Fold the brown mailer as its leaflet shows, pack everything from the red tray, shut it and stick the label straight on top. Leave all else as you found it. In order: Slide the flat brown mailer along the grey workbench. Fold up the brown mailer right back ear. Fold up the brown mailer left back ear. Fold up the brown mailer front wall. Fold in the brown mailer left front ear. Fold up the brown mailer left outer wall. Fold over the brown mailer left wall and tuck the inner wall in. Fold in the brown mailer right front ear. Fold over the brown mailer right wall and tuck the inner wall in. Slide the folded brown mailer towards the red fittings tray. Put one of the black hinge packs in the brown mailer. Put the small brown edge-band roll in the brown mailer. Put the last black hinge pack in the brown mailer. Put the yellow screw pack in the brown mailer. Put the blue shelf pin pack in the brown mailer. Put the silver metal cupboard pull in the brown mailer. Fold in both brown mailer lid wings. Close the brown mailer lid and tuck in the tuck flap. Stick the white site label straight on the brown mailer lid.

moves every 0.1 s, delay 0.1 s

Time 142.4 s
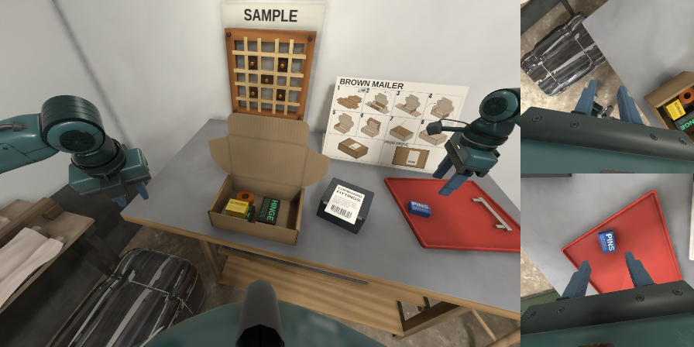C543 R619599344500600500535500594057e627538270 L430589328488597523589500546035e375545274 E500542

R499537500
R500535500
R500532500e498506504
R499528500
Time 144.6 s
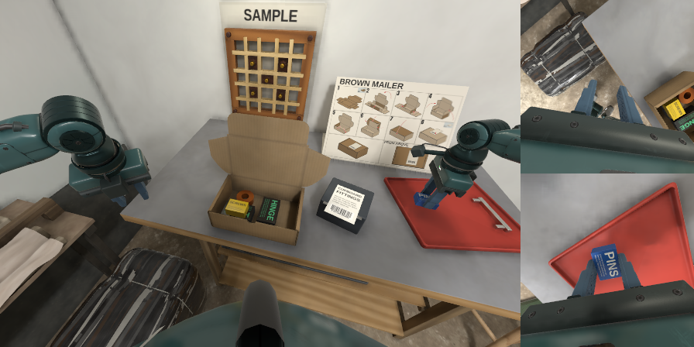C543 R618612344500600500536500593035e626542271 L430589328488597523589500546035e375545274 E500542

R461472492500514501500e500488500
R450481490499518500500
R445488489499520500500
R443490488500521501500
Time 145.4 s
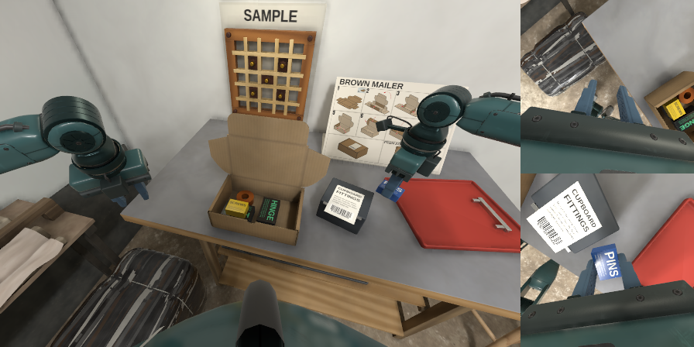C543 R577595336501600500577499564035e623535276 L430589328488597523589500546035e375545274 E500542

R441491490500522501500
R441494491500522501500e474491529
R441497493500522501500e468490531
R441501497500522501500e461493533
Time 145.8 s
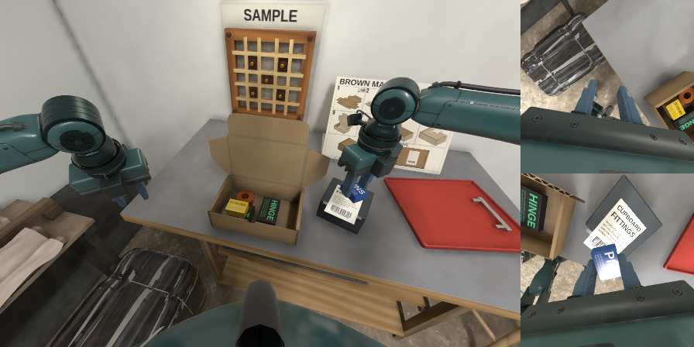C543 R552591332500600500594500535035e613532288 L430589328488597523589500546035e375545274 E500542

R441505501500522501500
R442510505500522501500
R443514509500522501500
R446519511500521500500
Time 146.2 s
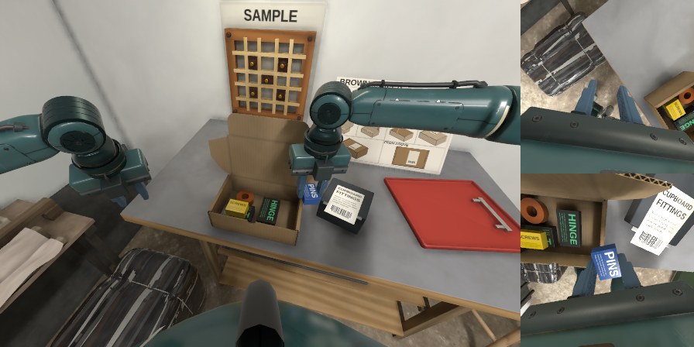C543 R526594332500600500600500503035e595530302 L430589328488597523589500546035e375545274 E500542

R452522511500519500500e453509518
R469528508501513501500e468513511
R486534504501506501500e486517505
R497536502e495517502
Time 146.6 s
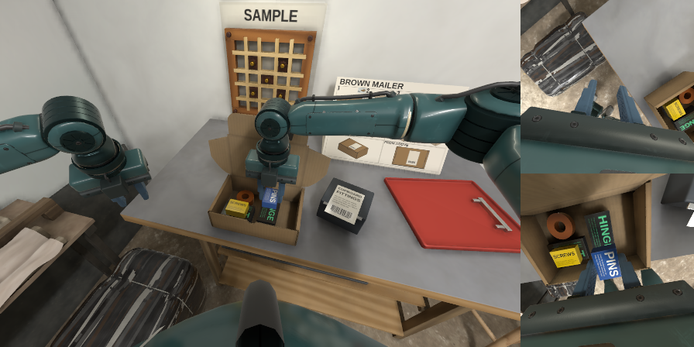C543 R506603336501600500597499476035e576535311 L430589328488597523589500546035e375545274 E500542

R500533502
R501526501
R501517500
R501508500
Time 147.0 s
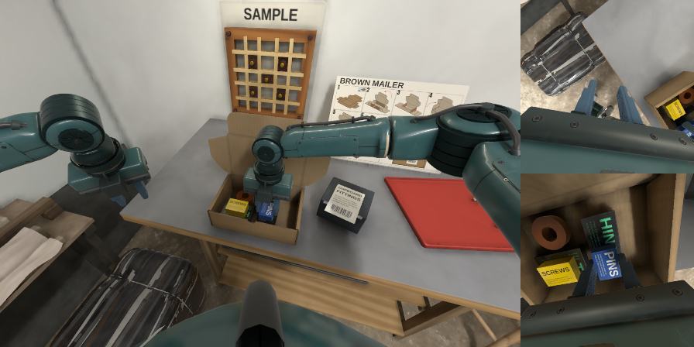C543 R505617336500600500597500475035e574541311 L430589328488597523589500546035e375545274 E500542

R500502500
hold
hold
R500502500500500500510
R500502500500500500509
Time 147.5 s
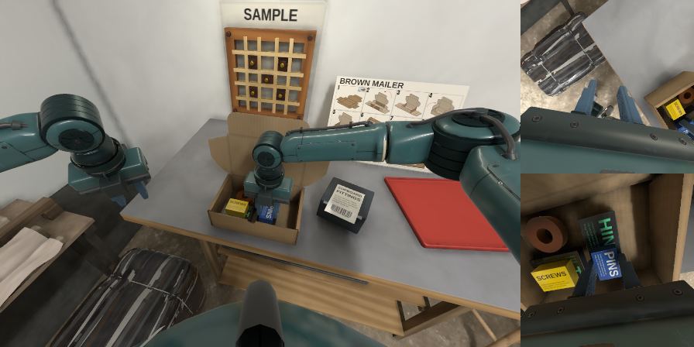C543 R505618336500600500597500475035e573543312 L430589328488597523589500546035e375545274 E500542

hold
hold
R500489500
R500471500
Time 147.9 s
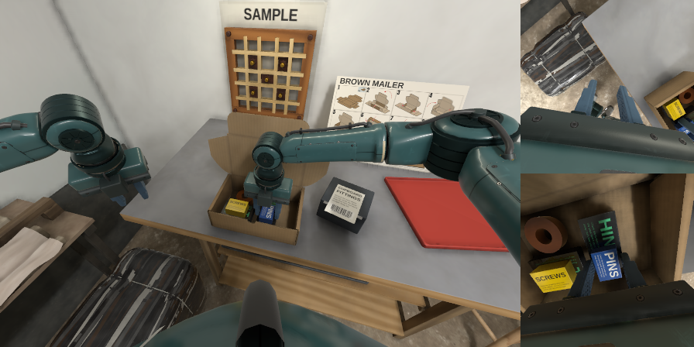C543 R505619336500600500597500475044e573543311 L430589328488597523589500546035e375545274 E500542

R504459499500501500500
R510456497500503500500e515476495
R524462494500506500497e525475491
R542473490500511500500
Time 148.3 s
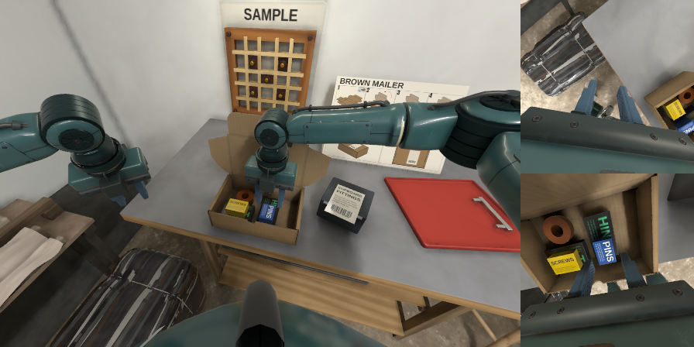C543 R507604336500600500596500473044e577535310 L430589328488597523589500546035e375545274 E500542

R554482487499514500500
R558484486499515500500
R559486487499515500500
R559488488500515500500e547497464
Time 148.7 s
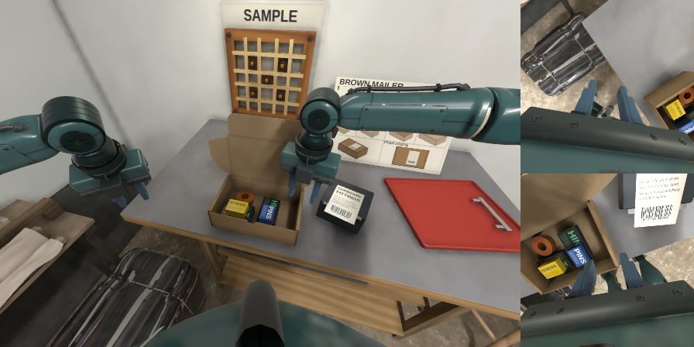C543 R528594331500600500589500455041e597530301 L430589328488597523589500546035e374545274 E500542

R560491490500515500497e543499461
R561494492499516500500e539502459
R562497495499516500500e533504459
R561500498499515499500
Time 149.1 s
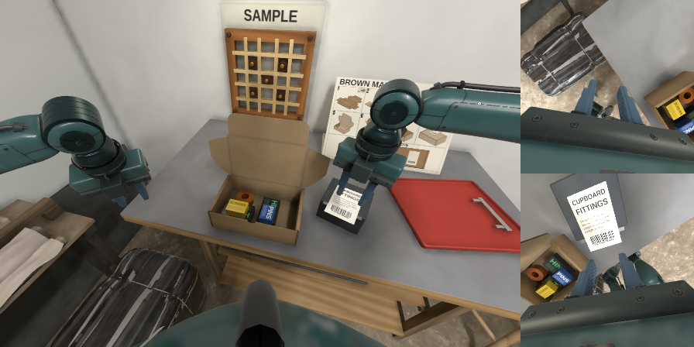C543 R555590326499600500577501436038e617530283 L430589328488597523589500546035e374545274 E500542

R562502500500515499500
R562505502500515500500
R561506503500515500500
R561507503500515499500
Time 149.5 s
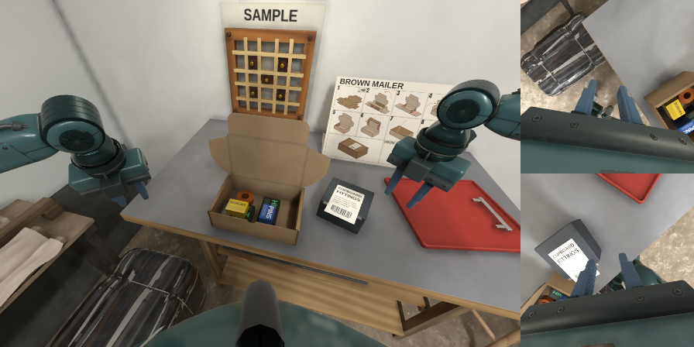C543 R582590326499600500560501420038e628534266 L430589328488597523589500546035e375545274 E500542

R561506503500515499500
R561506503500515500500
R560507503500514500500
R560507504500514499500e502501490
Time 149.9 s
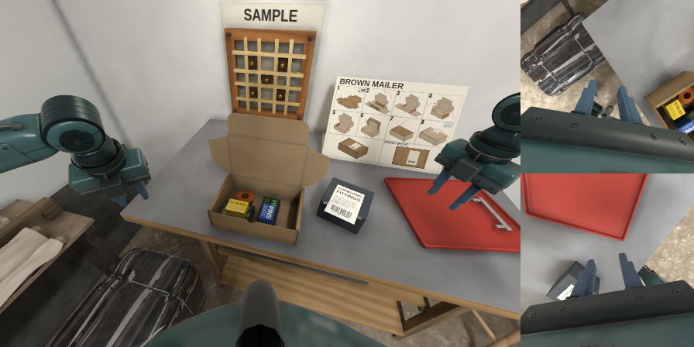C543 R608593327499600500540500408038e632538255 L430589328488597523589500546035e375545274 E500542

R561506504500515499500e501499495
R561506504500515499500e499498501
R561507503500515500500
R560506504500515500500
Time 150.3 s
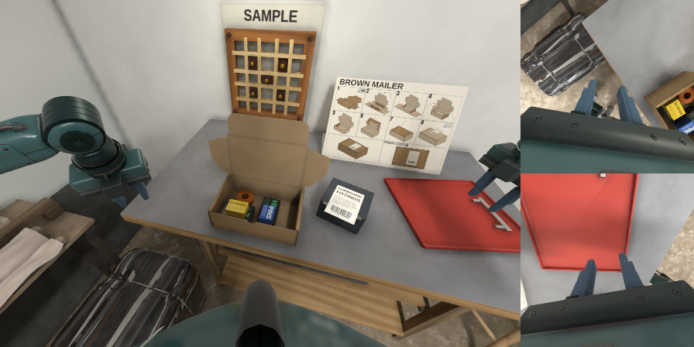C543 R635596328500600500519500402038e633538253 L430589328488597523589500546035e375545274 E500542

R559506504500514499500
R555505504501513499500
R546504504501511499500
R525502503500507499500
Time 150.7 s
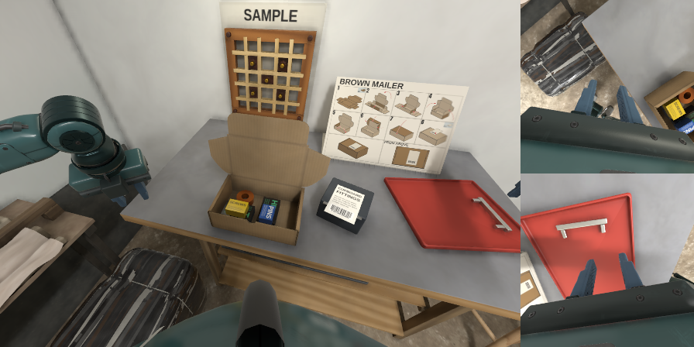C543 R661599329499600500497500400038e630538261 L430589328488597523589500546035e374545274 E500542

R507501502
hold
hold
R499515502
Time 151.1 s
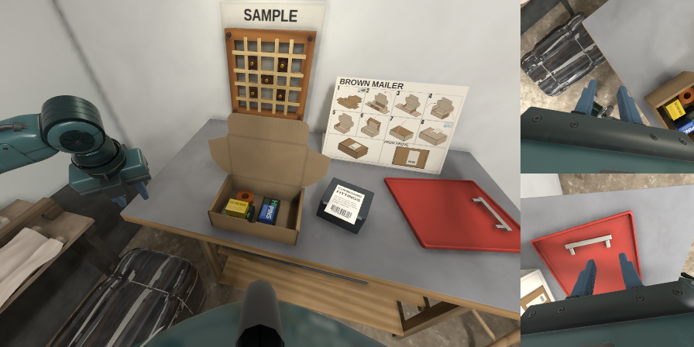C543 R668600330500600500491500400038e629539266 L430589328488597523589500546035e375545274 E500542

R498529502
R497535501
R497534500
R497532500
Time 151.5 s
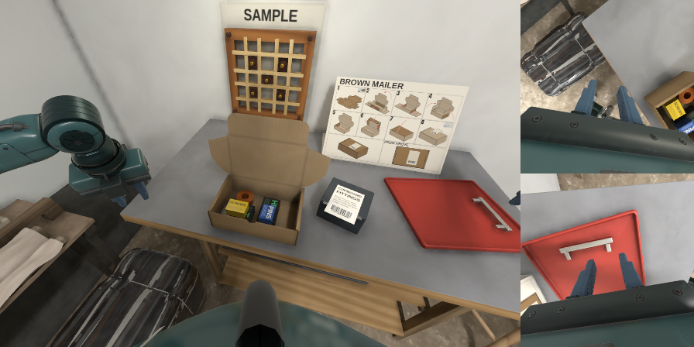C543 R667610330500600500491500400038e628542267 L430589328488597523589500546035e375545274 E500542

R498530501
R499526501e495506507
R500520500e496505506
R501510500
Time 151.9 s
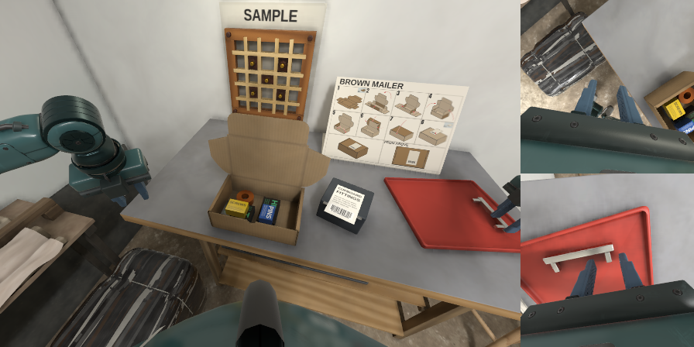C543 R666623330500600500491500400038e627547270 L430589328488597523589500546035e375545274 E500542

hold
R500500500
R500500500500499500462
R500500500
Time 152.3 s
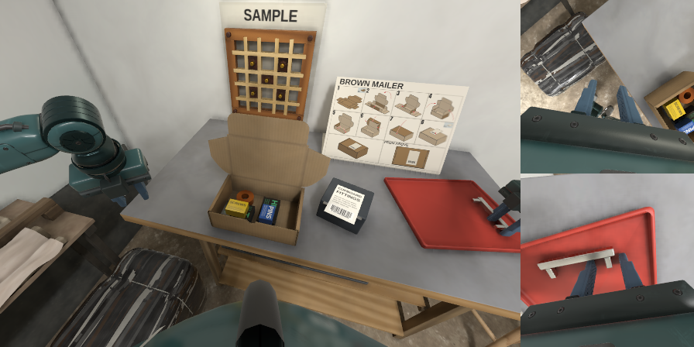C543 R666626330500600500491500400038e626548271 L430589328488597523589500546035e375545274 E500542

hold
hold
hold
hold
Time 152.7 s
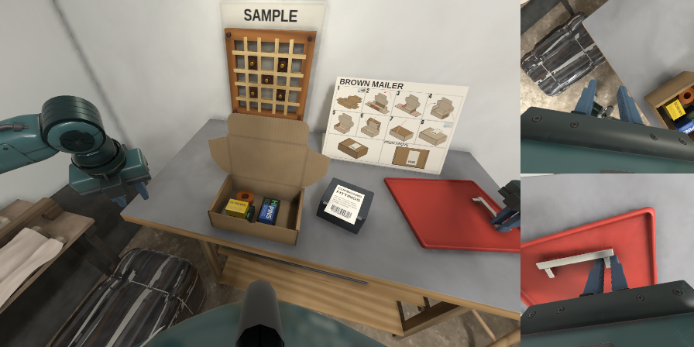C543 R666626330500600500492500400010e626548271 L430589328488597523589500546035e375545274 E500542

hold
hold
R500481500
R499462499
R498454496
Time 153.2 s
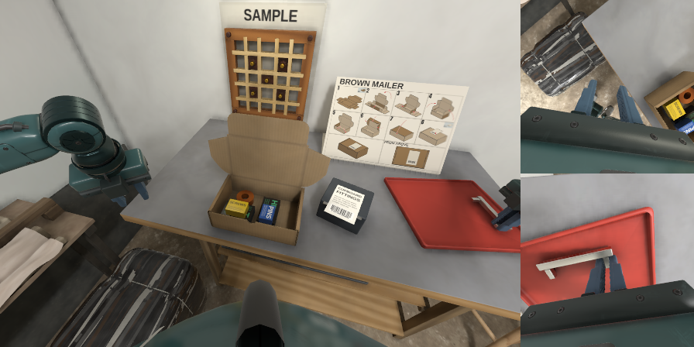C543 R666623330500600500492500400009e627547269 L430589328488597523589500546035e374545273 E500542

R497455492500499500500
R493458480500495500500
R488461467500492500500
R484466456500490501500
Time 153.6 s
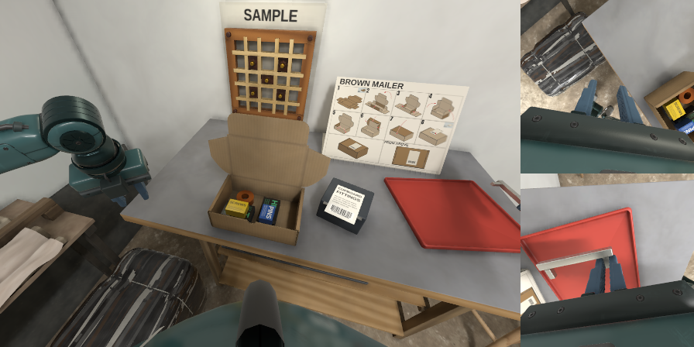C543 R664603326500600500495500400009e631540258 L430589327488597523589500546035e375545273 E500542

R481470451499489501500
R479471450499488501500
R477472452499488501500
R468474457499486501500e496517462
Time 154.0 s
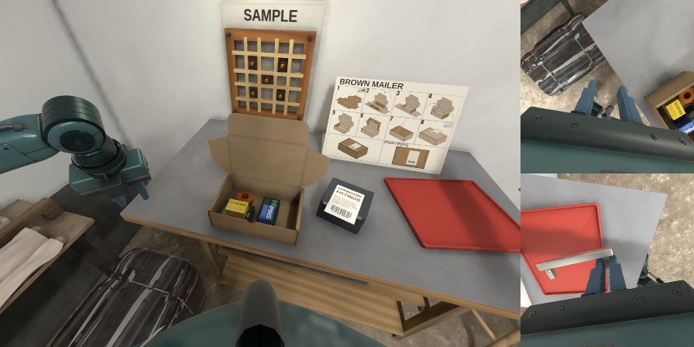C543 R656589306500600501511500401009e635543234 L430589328488597523589500546035e374545274 E500542

R459478466499484500500
R449487482499484500500
R442496498499484501500
R441503512499485501500
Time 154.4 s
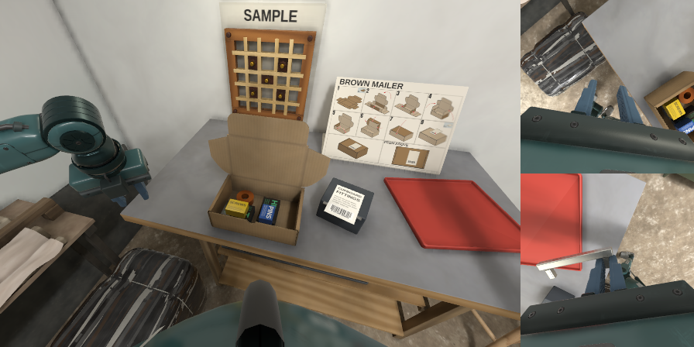C543 R639579292501600500532500405009e633549221 L430589328488597523589500546035e375545274 E500542

R442508521500487501500
R442510524500488501500
R442510525500488501500
R442510525500488501500
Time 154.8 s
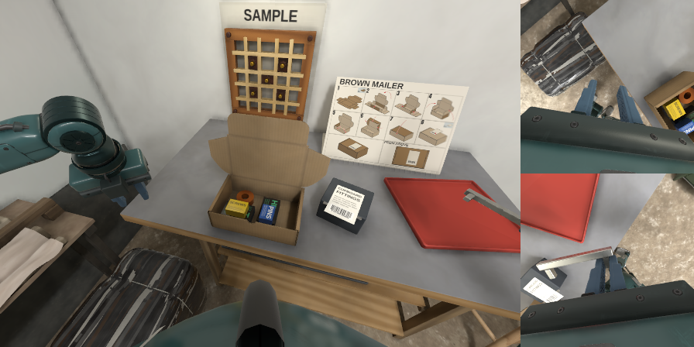C543 R614582299501600500551500414009e634545229 L430589328488597523589500546035e375545274 E500542

R442510525500488501500
R443511525500488501500
R442511525500488501500e489483553
R442511525499488501500e483483557
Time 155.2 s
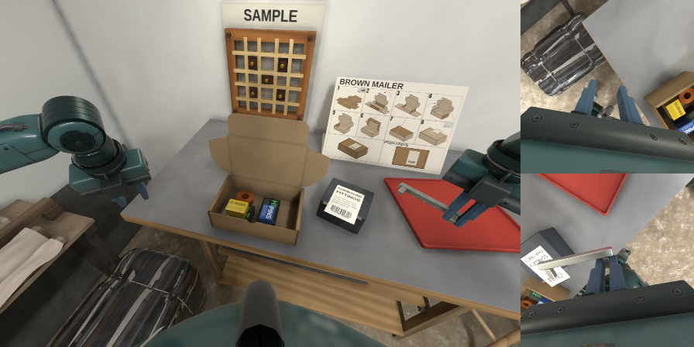C543 R590586310501600500565499424009e634539249 L430589328488597523589500546035e375545274 E500542

R442510525500488501500e477484557
R442511524500488501500
R442510524500489501500
R442511525500489501500
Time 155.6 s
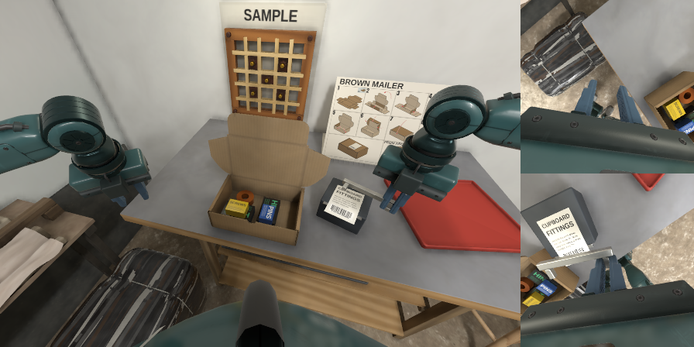C543 R566590320501600500578499437009e624532273 L430589328488597523589500546035e375545274 E500542

R442511525500488501500
R442511524500488501500e454499544
R442511524500488501500e450500540
R442511524500488501500e449505535
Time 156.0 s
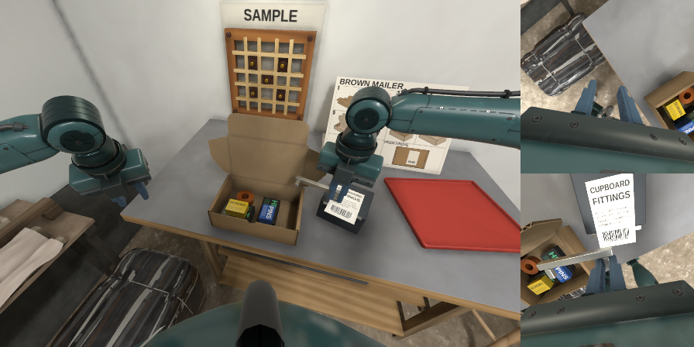C543 R542595331501600500587499451009e607531294 L430589328488597523589500546035e375545274 E500542

R441511524500488501500e447506530
R442512524500488501500
R446515522500489501500
R462524515500493501500
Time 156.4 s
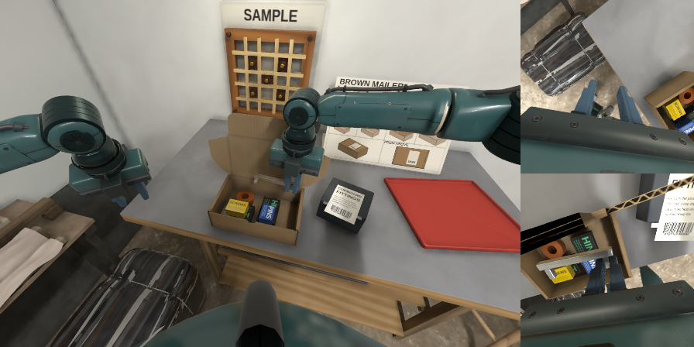C543 R517599341501600500595499468009e584533308 L430589328488597523589500546035e375545274 E500542

R480533508501496501500
R492538503
R497536501e493515502
R498528500e495510501
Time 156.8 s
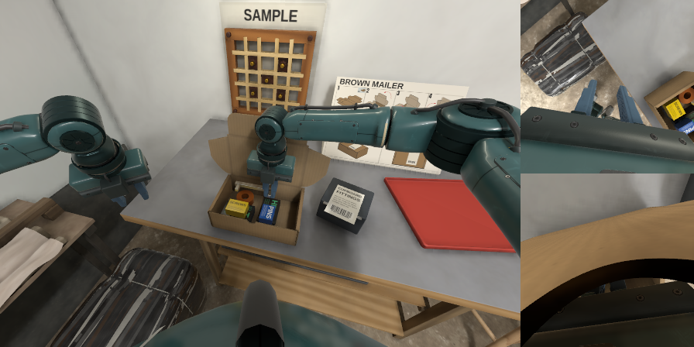C543 R507612346500600500597500475009e572541312 L430589328488597523589500546035e375545274 E500542

R499518500500500500500e498511500
R501509500e499506500
hold
R500501500
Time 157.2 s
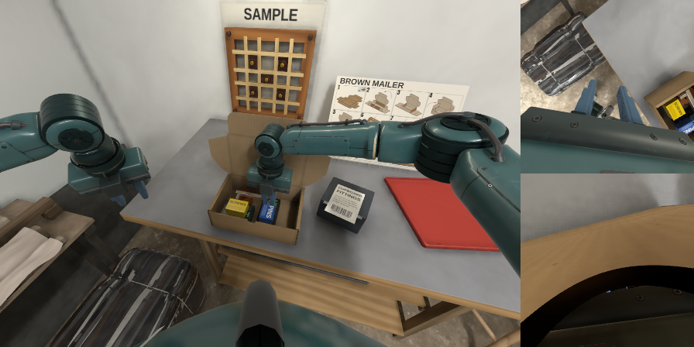C543 R507620346500600500597500475009e571545312 L430589328488597523589500546035e375545274 E500542

hold
R499500500500500500510
R500501500500500500509
hold
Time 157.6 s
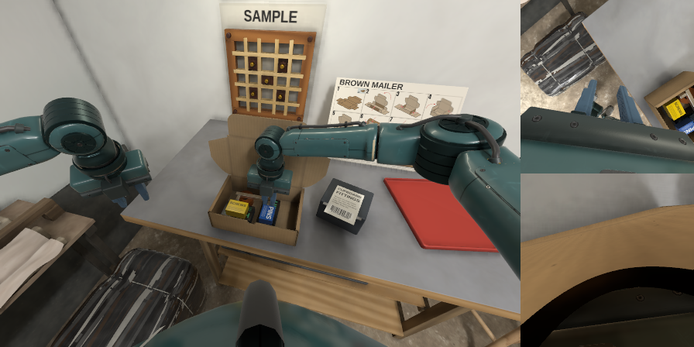C543 R506621346500600500597500475015e571545312 L430590328488597523589500546035e375545274 E500542

hold
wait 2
R500497500 L500498500
R500491500e500492500 L500492500e500492500
R500483500e500483500 L500483500e500483500
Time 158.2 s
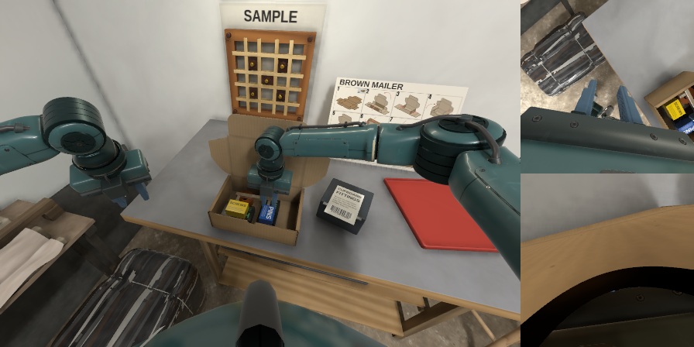C543 R507621346500600500597500475018e571545312 L430589328488597523589500546035e375545274 E500542

R500477500e500477500 L500477500e500476500
R500474499e500475500 L500474500e500475500
R500473500e500475500 L500473500e500476500
R500476500e500477500 L500476500e500477500
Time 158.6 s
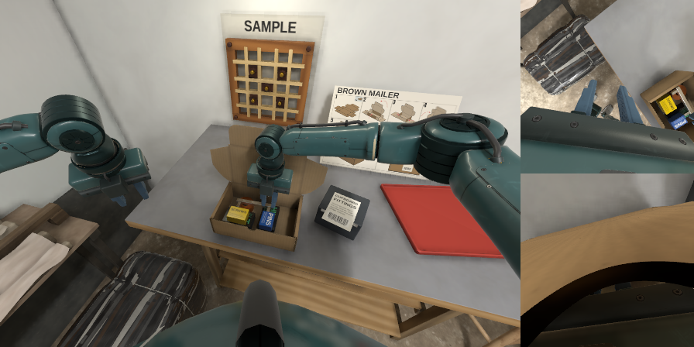C543 R506620346500600500597500475018e571544312 L430589328488597523589500546035e375545274 E500542

R500481500e499479500 L500482500e500479500
R500489500e499486500 L500489500e500485500
hold
hold
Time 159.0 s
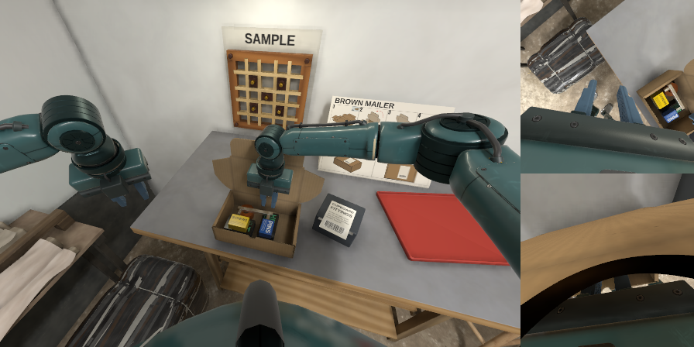C543 R507620346500600500597500475018e571545312 L430589328488597523589500546035e375545274 E500542

hold
hold
hold
R511495489510497498506
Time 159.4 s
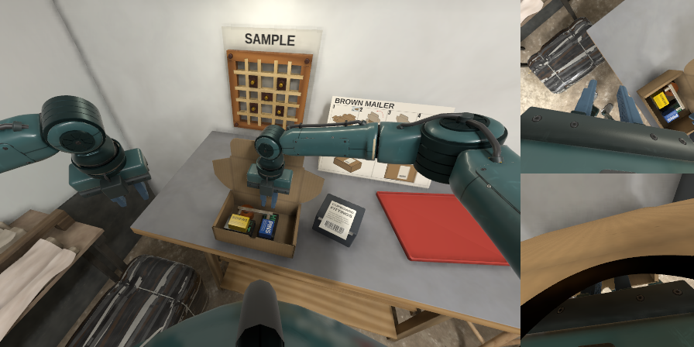C543 R506620346500600500597500475018e571545312 L430589328488597523589500546035e374545274 E500542

R522490478520493497500
R528486471524491497508
R531484467527490496500
R532483464529490496506
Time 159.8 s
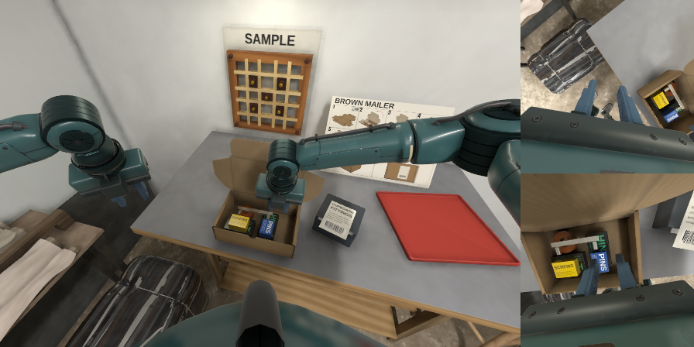C543 R514617338502597525599502483029e582538309 L430589328488597523589500546035e374545274 E500542

R532482463530490496500
R525484470524491497500
R512491485512495498500
Re497497501
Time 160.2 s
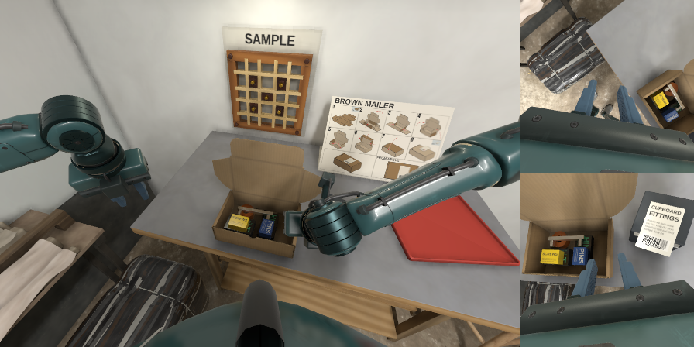C543 R527609323500578562600501499035e594534303 L430589328488597523589500546035e374545274 E500542

hold
L500500500
B499502496
B498508484
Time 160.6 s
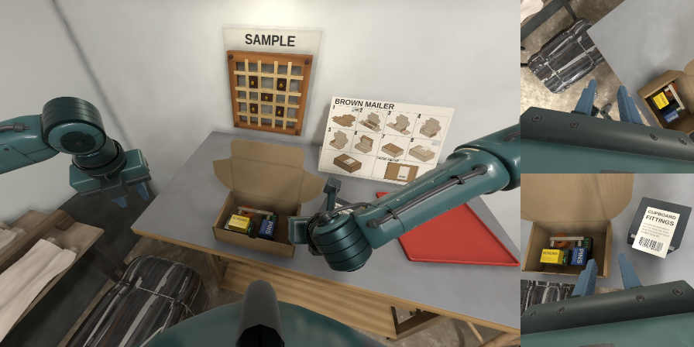C543 R528609322500577564600500500035e594534303 L430590328488597523589500546035e375545274 E500542

B496516468
B495524453
B494528444
B494528443
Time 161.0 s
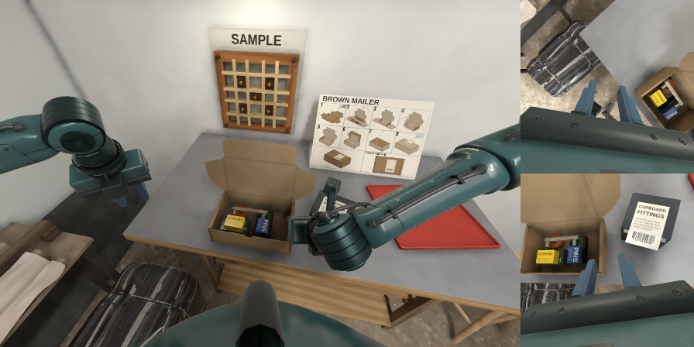C543 R528609322500577564600500500035e594534303 L430589328488597523589500546035e374545274 E500542

B495525449
B496520460
B498511477
hold
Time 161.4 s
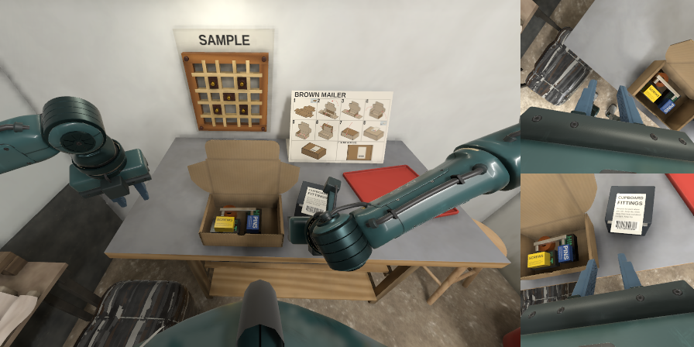C543 R528609322500577564600500500035e594534303 L430589328488597523589500546035e375545274 E500542

hold
hold
hold
hold
